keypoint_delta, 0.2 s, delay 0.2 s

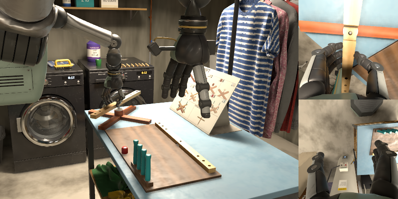R 91 201 668, 0 100 0, -37 0 93, 126, tips 0 -75 145, 23 74 147, 0 74 147, -23 74 147. L -170 482 1512, -2 100 5, 92 3 -39, 24, tips 0 22 144, 23 -20 146, 0 -20 147, -23 -20 146. Base. Camera 580, 1 29 96, 100 -2 0

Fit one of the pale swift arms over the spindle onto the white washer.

R500500500 L501521499486499508512500496t500475489i500514495m500516494r500513496 B500500500
